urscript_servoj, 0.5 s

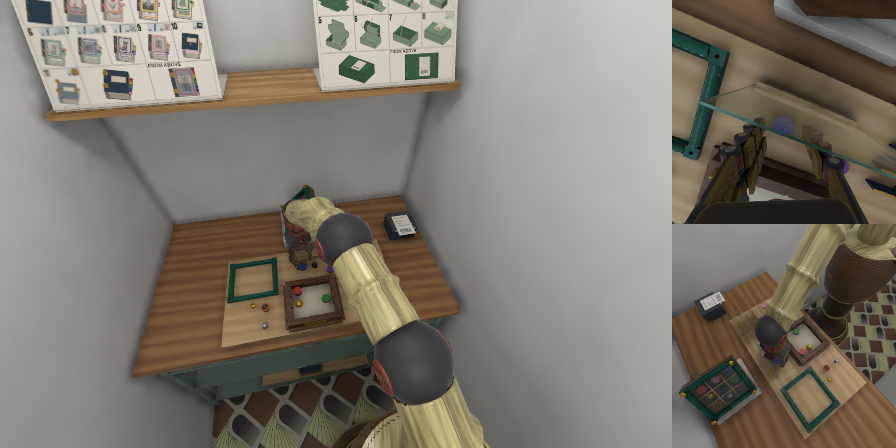R joints -33 56 16 57 0 51 -10, 670 414 74, -1 0 -100, 68 -74 -1, 47. Torso joints 338. Base. Camera 59 207 988, 67 8 -74, 12 -99 0
servoj([-0.5719, 0.9746, 0.2753, 1.0036, 0.0060, 0.8915, -0.1754])
rq_move(164)
set_torso([0.338])
set_base([0.000, 0.000, 0.0000])

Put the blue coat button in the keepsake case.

servoj([-0.5757, 1.0066, 0.2848, 0.9896, 0.0007, 0.8576, -0.1681])
